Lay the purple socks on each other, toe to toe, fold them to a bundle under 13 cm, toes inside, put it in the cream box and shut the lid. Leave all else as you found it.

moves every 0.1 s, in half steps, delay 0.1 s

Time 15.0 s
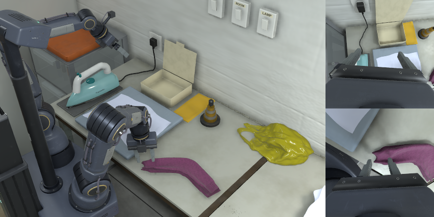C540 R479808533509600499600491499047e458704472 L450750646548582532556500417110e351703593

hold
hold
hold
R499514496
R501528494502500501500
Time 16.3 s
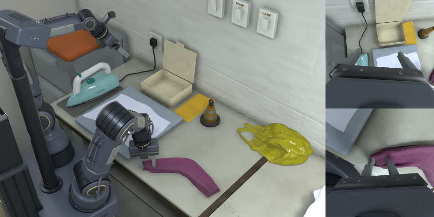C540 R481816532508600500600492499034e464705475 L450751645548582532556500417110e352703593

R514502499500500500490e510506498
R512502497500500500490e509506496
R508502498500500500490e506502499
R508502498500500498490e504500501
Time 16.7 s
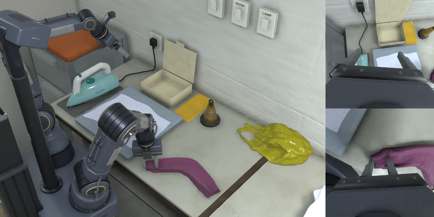C540 R483816532508600500600492500037e465706474 L450751645548582532556500417110e352704593

R508502498500500498490e504500501
R508498498500500500490e502500500
R512482497501502504490e492498492
R517464494500506508490
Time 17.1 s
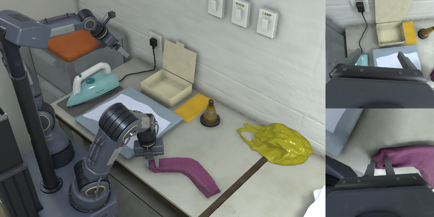C540 R485816532509600500600491500027e466706474 L450751645548582532556500417110e352703593

R523448495501508514492
R534438494503510520494
R543442492502514526491
R553452490503516530491
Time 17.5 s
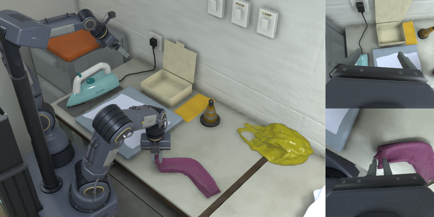C540 R491806531499600501600501494018e461705471 L450751645548582532556500417110e352703593

R557470489503516532482
R559486488503518532500
R559506488505518532500
R557522489507518531500
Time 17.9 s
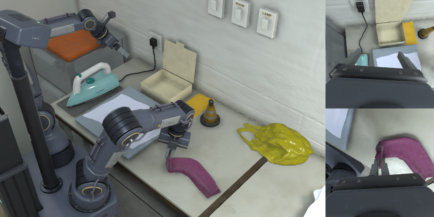C540 R503799529476597505595525482005e470709472 L450751645548582532556500417110e352703593

R553536488507516529500
R547542489506514525500
R539542493507512521500
R528534496506508515522
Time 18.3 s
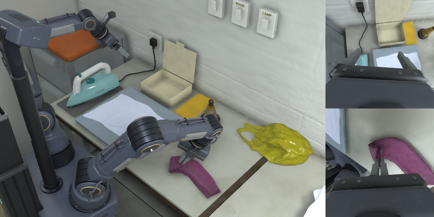C540 R514804526457590513586544474004e486719473 L450751645548582532556500417110e351703593

R514518497502504508500
R502504500500502502500
hold
hold
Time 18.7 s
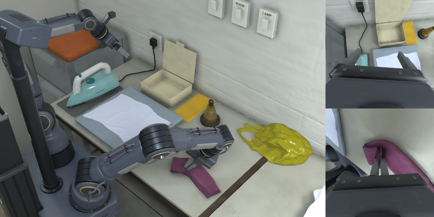C540 R519811525450584518579554471012e493725473 L451751645548582532555500417110e351703593

hold
hold
hold
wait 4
R511476493
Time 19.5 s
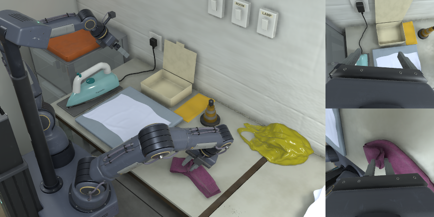C540 R519810526450585518580553471026e492724473 L450751645548582532556500417110e351703593

R524456486500502498500
R528458481491518490500
R531468472485532481503
R533474464482540475500
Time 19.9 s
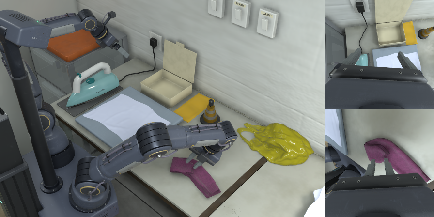C540 R523804523454587519579550465026e490722473 L451751645548582532556500417110e351703593

R537482455480544474511
R541490445480544474500
R545498438480542476511
R543508439482538477500
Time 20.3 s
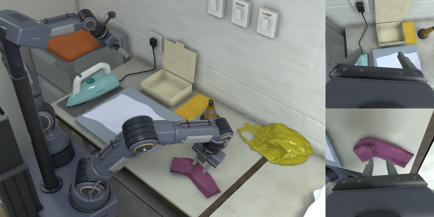C540 R531800513477596516571528435037e480715471 L450751645548582532556500417110e351703593

R540516443483536479500
R529522458489524486500
R518526473494514491500
R507518486497506495500
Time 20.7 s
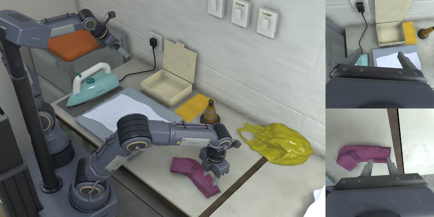C540 R540803502493599509555511417042e477713471 L450751645548582532556500417110e352703593

hold
hold
hold
R496520493
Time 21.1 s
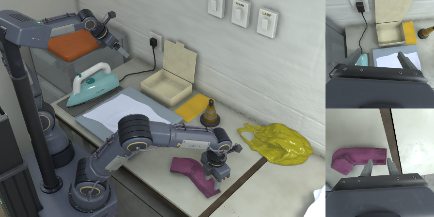C540 R541806500496600507553508415042e477713471 L450751645548582532556500417110e351703593

R495542487500502502500
R495542489
R499528494500500500500
R498520499
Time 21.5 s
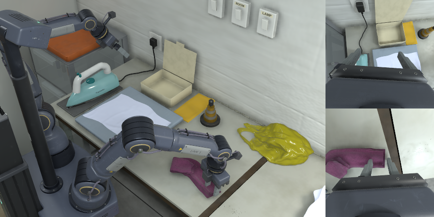C540 R541813498495600508552509415042e480715470 L451751645548582532556500417110e351703593

R496518501500500500486
R495510505
R494502508500500498472
R493500512
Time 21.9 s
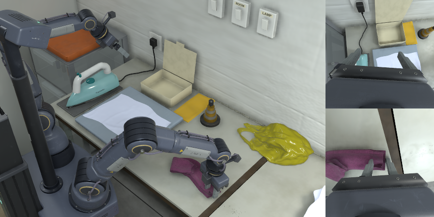C540 R540816499495600507552509415030e481716471 L450751645548582532556500417110e351703593

R492500510500500500490
R492502508500500500493
R492502508500500500493
R493502506
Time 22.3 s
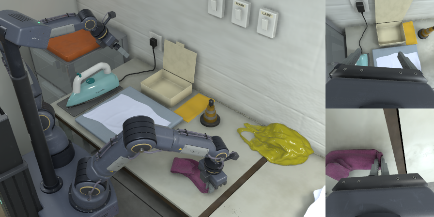C540 R539816501496600507552509415006e481715471 L450751645548582532556500417110e352703593

R495502505
R494502508
R494500508
R490486509498498499500
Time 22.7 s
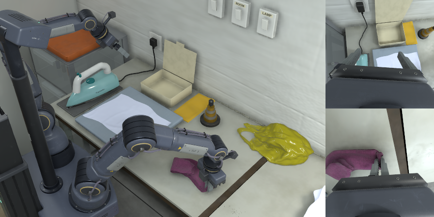C540 R538816502496600507552508415006e481715472 L450751645548582532556500417110e352703593

R484466512493494497490
R478448520490492494500
R473438527488492493500
R468440530485488489500
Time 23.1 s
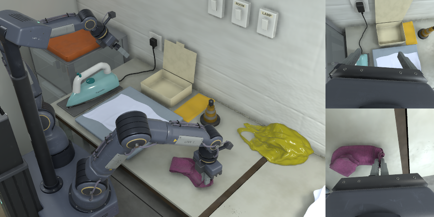C540 R535808506499600502556502417004e476712473 L450751645548582532556500417110e351703593

R463446535482484486500
R458456541480482484500
R455468545479482482500
R452484548479482480500
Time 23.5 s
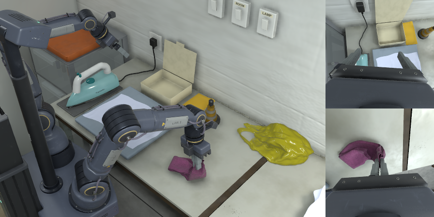C540 R527797514510599488565485425004e468707474 L450751645548582532556500417110e351703593

R450500549479480478500
R453514546480480478500e515504519
R453524546481480480500
R456534541483484481500
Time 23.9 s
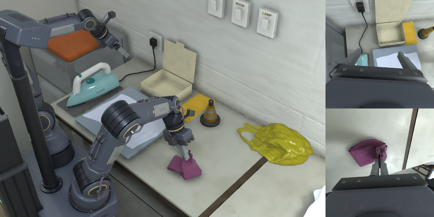C540 R517798525528593476570463439004e467706477 L450751645548582532556500417110e352703593

R458540539487484480500
R466538531490488484500
R476528522493492489522
R488516511
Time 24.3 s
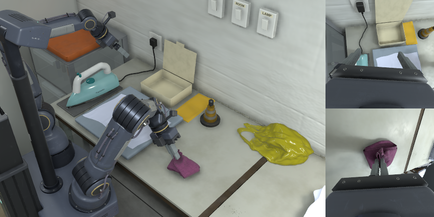C540 R509806533543585471570448451004e474709487 L450751645548582532556500417110e352704593

hold
hold
R500498498500498500500
hold
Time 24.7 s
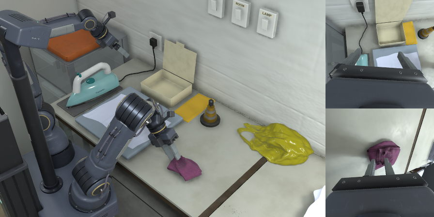C540 R508808534544585470570447452026e476709490 L450751645548582532556500417110e351704593

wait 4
R500500498
hold
hold
hold
R491476504
R483456508501500506534
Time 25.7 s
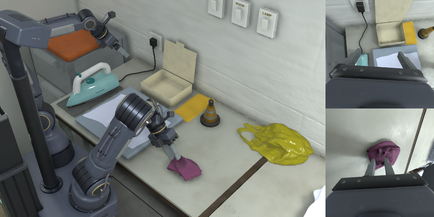C540 R508808534544585471570447453026e476709490 L450751645548582532556500417110e351704593

R494458499511496522500
R512474489521492538540
R526484480527490547540
R534492478527490547540
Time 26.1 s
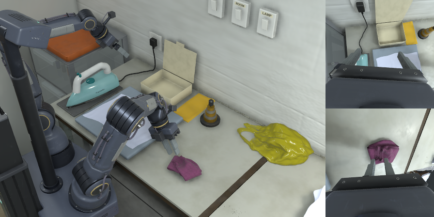C540 R507800534531593479579462451032e469707481 L450751645548582532555500417110e351704593

R534496478524490542540
R528498481520492532540
R514498489510494516534
R503498495
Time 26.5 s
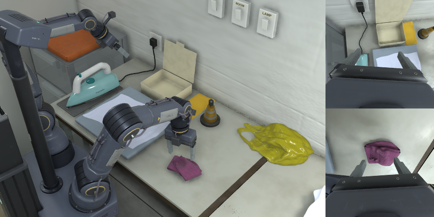C540 R515799529502600498588498453090e469708475 L451751645548582532556500417110e352704593

R498498499500500500500
hold
R500500498500500500500
hold
R500502498500502500500
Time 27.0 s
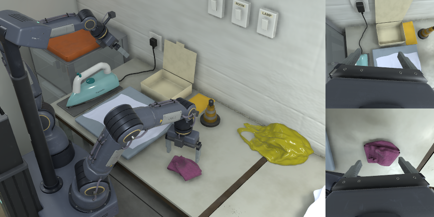C540 R515799529500600499589500454110e469708475 L450751645548582532556500417110e351704593

R498512490500514500500
R498526482502526500500
R498536482501524498500
R497540486500514498500
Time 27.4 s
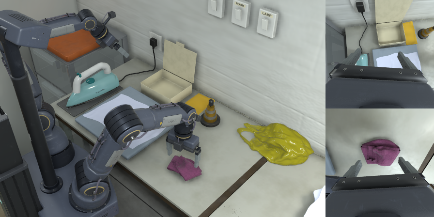C540 R515803526500600500582500443110e469708474 L450751645548582532556500417110e351704593

R499542494500506500500
R500540498
R498538499
R498532500500500500478
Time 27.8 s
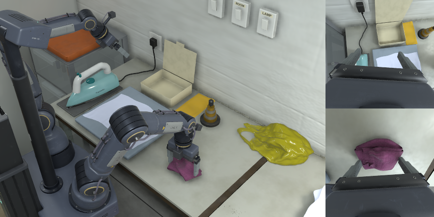C540 R515813525500600500580500440110e473709476 L450751645548582532556500417110e352704593

R496518501
R494506501500500500490
R492506502500500500490
R492506502500500500490
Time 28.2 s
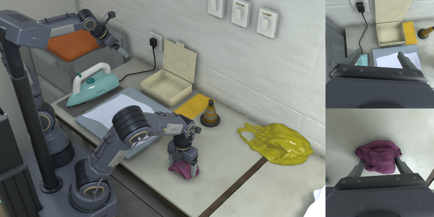C540 R514815526500600500580500440088e475710476 L450751645548582532555500417110e352703593

R492506502500500500490
R493504504500500500490
R491502504500500500490
R491502504500500500490
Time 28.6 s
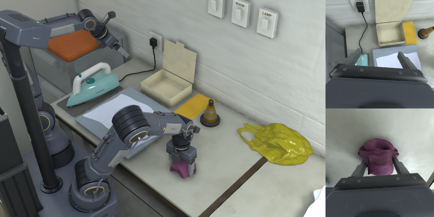C540 R513816527501600500580500439078e475710477 L450751645548582532556500417110e352704593

R492502502500500502490 L498498499
R496502499500500502490
R498502499500500502490
R498502499500500502490
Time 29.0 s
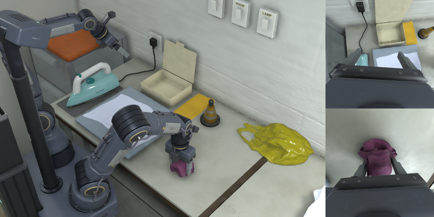C540 R513816527501600500580499439069e474710477 L450751645548582532556500417110e352704593

R498502499500500502490
R498502499500500502490
R498502499500500500490
R498502500500500500490
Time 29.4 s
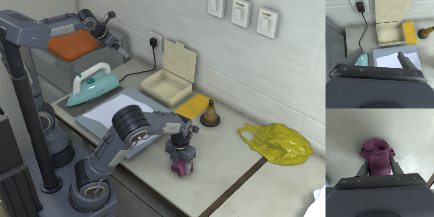C540 R513816527501600500579499439059e475710477 L450751645548582532556500417110e351704593

R498502500500500502490
R498502499500500502490
R498502499500500502490
R498502499500500502490
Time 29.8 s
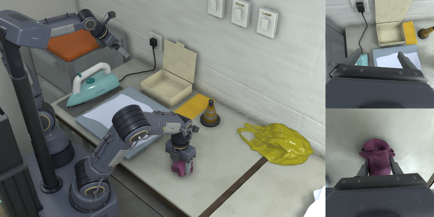C540 R513816527501600500579499439057e475710477 L450751645548582532556500417110e351704593

R498502499500500502490
R496502499500500502490
R496502499500500500490
R498502499500500500490
R498502499500500502490
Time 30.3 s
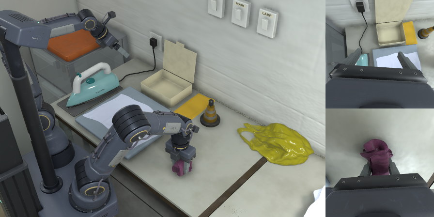C540 R513816527501600500579499439044e475710477 L450751645548582532556500417110e352704593

R498502499500500502490
R498502499500500502490
R496492501500500502492
R497476505
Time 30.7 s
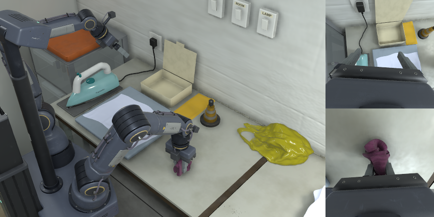C540 R513816527500600500579499439026e475710477 L450751645548582532556500417110e352704593

R496454509
R495434515
R494430534503498497500
R492436553505498497500
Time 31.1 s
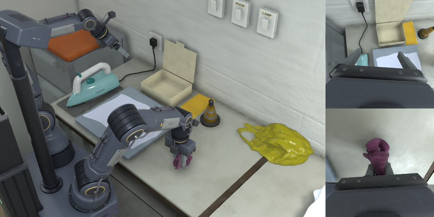C540 R512807529500600500579500439023e471708476 L450751645548582532556500417110e351704593

R490446572505500497500
R490458578507500494500
R488466581507500494500e524508523
R489468576507500494500
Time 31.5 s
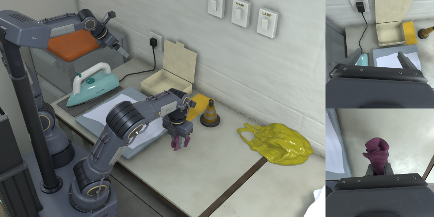C540 R511795543503600504580500440023e471708479 L450751645548582532556500417110e351704593

R491478551
R496490519
R498498500502498500500
hold
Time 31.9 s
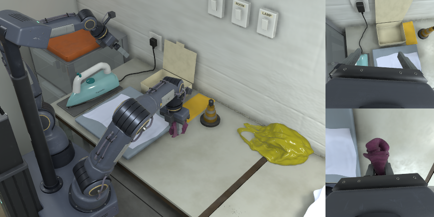C540 R509791555506600507580499440023e474709483 L450751645548582532556500417110e351704593

hold
R493498549505500497500
R488498599509500494500
R484498625509500494500
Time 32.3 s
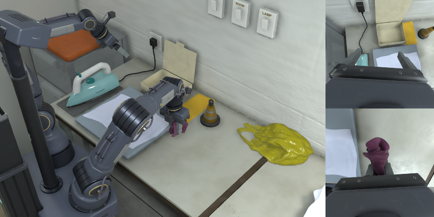C540 R509790558507599509580500440023e476709485 L450750645548582532556500417110e351704593

R484498625511500493500
R484496625512498491500
R483496629512498491500
R483498629511500493500
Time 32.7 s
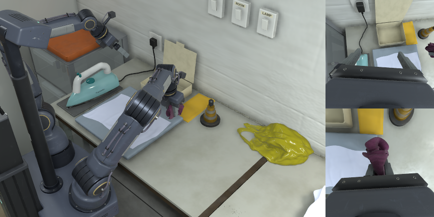C540 R506790586512598516580500441023e482714502 L450751645548582532556500417110e351704592

R486498624511500493500
R484496627512498491500e498542597
R486496624512498491500
R484496627512500491500
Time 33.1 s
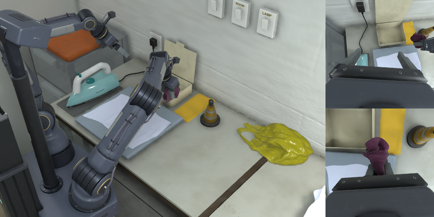C540 R503790614517596523581500441023e483722524 L450751645548582532556500417110e351704592

R484498627512500491500
R488514616513498493500
R491532603511498493500
R494550571507500494500
